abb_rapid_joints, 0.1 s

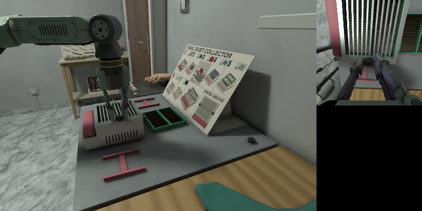R joints -92 109 76 127 67 89 -120, 556 147 109, 0 0 -100, 99 -12 0, 27. Torso joints 584. Base. Camera 430 -333 362, 44 79 -43, 86 -50 -3
MoveAbsJ [-92.0,108.7,76.2,127.2,67.2,89.1,-120.4], vmax, fine, tool0;
g_MoveTo 26.7;
Set_torso [584.1];
Set_base [0.0,0.0,0.0];

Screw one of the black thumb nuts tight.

MoveAbsJ [-91.8,108.7,76.1,127.3,67.1,89.2,-127.2], vmax, fine, tool0;
g_MoveTo 9.5;
Set_base [0.0,0.1,0.0];
